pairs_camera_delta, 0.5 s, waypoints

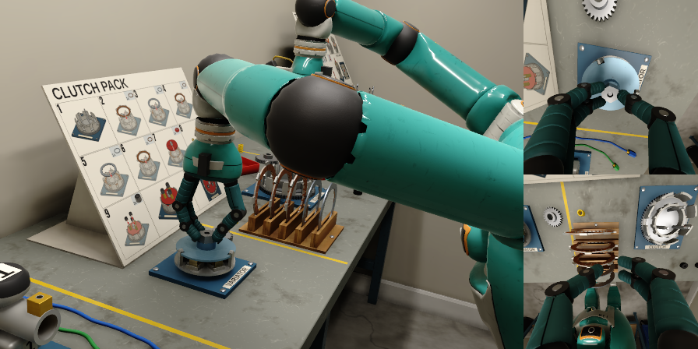R 73 -81 1014, -10 95 30, 35 -25 90, 20, tips 0 -19 145, 12 18 146, -12 18 147. L -84 88 809, -10 95 30, 95 18 -24, 15, tips 0 17 145, 12 -16 146, -12 -14 145. Base. Camera 406, 10 -95 -30

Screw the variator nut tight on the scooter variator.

R: position x=+0 y=+0 z=+0 grip=-1 thumb thumb_x=+0 thumb_y=+0 thumb_z=+0 index index_x=+0 index_y=+0 index_z=+0 middle middle_x=+0 middle_y=+0 middle_z=+0 | L: position x=-2 y=-1 z=+0 rotation rx=+0.0 ry=+0.3 rz=+0.2 grip=+18 thumb thumb_x=+0 thumb_y=+9 thumb_z=+0 index index_x=+0 index_y=-9 index_z=+0 middle middle_x=+0 middle_y=-10 middle_z=+0 | base forward=+0 left=+0 turn_left=+0.0
